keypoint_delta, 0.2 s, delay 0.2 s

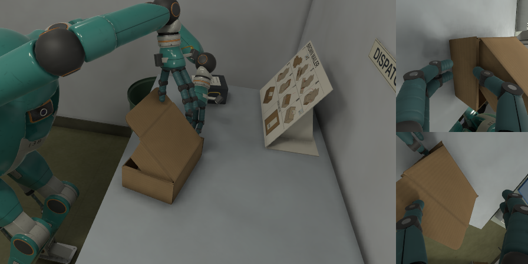R -2 494 825, 20 94 -27, 55 -33 -76, 126, tips 0 -75 146, 12 74 147, -12 74 147. L 58 667 939, -12 72 -68, -37 -67 -64, 33, tips 0 27 145, 12 -23 146, -12 -23 147. Base. Camera 1537, 7 58 81, 99 -12 0

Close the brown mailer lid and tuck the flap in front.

R487496501505501504484501490t500499500i500500499m500500500 L499507497505513513493492494t500493500i500500500m500499500 B500500500
